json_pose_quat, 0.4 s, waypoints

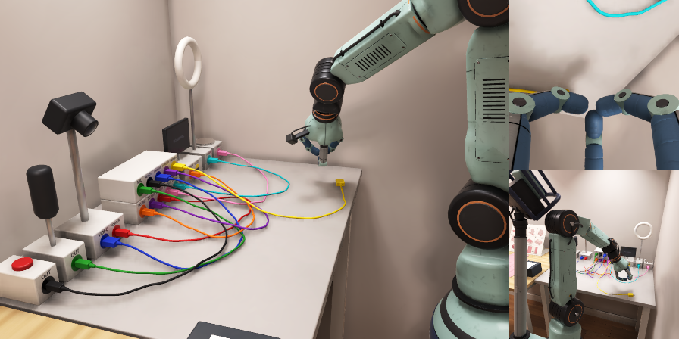R 338 -236 83, 14 -51 -85, 22 -82 53, 7, tips 0 -15 133, 9 6 133, -8 4 133. Base. Camera 149 843 446, 30 -89 -35, -95 -32 -2
{"arm": {"position": [0.338, -0.236, 0.083], "rotation": [0.275, 0.953, 0.126, 0.036], "gripper": 0.007, "thumb": [0.000, -0.015, 0.133], "index": [0.009, 0.006, 0.133], "middle": [-0.008, 0.004, 0.133]}, "base": [0.000, 0.000, 0.000]}

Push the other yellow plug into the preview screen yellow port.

{"arm": {"position": [0.290, -0.260, 0.053], "rotation": [0.282, 0.959, 0.003, 0.002], "gripper": 0.001, "thumb": [0.000, -0.006, 0.133], "index": [0.003, 0.002, 0.133], "middle": [-0.003, 0.002, 0.133]}}
